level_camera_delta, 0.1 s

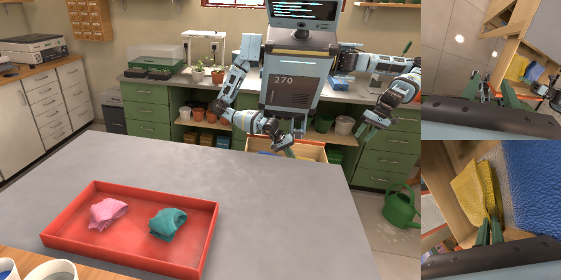R 454 763 1147, 62 76 -20, -72 65 23, 6. L 738 592 1073, -37 93 -5, -93 -36 5, 46. Base. Camera 1476, 1 50 86, 100 -2 0

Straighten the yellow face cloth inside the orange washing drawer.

R496499507500500500501 L500500500 B500500500
